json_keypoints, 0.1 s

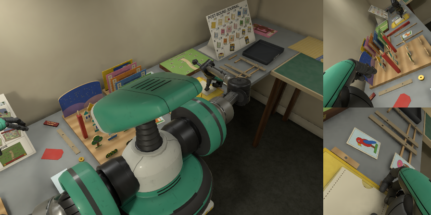R 407 -728 6, 0 9 -100, 0 -100 -9, 25, tips 16 19 107, 16 74 107, 6 43 75, -10 40 66, -21 39 60. L 485 291 260, 7 -26 -96, -23 94 -27, 96, tips 15 12 123, 21 -106 124, 4 -106 125, -13 -107 122, -28 -104 102. Base. Camera -331 274 992, 56 -47 -68, -65 -76 0
{"right": {"points": [407.9, -739.0, 125.6, 407.5, -705.4, 8.2, 407.4, -749.9, 4.0], "thumb": [16.4, 19.3, 106.6], "index": [16.3, 74.3, 107.4], "middle": [6.0, 43.5, 74.7], "ring": [-9.5, 40.2, 66.0], "little": [-21.4, 39.1, 59.7]}, "left": {"points": [476.9, 322.1, 375.9, 471.1, 345.5, 244.8, 498.4, 237.0, 275.6], "thumb": [15.0, 12.0, 123.1], "index": [21.1, -105.7, 124.2], "middle": [4.0, -106.2, 125.3], "ring": [-12.5, -106.9, 121.5], "little": [-28.1, -104.4, 102.2]}, "base": [0.0, 0.0, 0.000]}

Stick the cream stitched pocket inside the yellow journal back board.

{"right": {"points": [408.5, -739.3, 125.4, 408.0, -705.7, 8.0, 407.9, -750.2, 3.8], "thumb": [16.3, 19.8, 106.2], "index": [15.4, 74.8, 107.4], "middle": [5.9, 43.5, 74.1], "ring": [-9.8, 40.2, 66.3], "little": [-21.7, 39.0, 59.8]}, "left": {"points": [477.0, 322.2, 375.8, 471.2, 345.6, 244.7, 498.4, 237.1, 275.6]}}
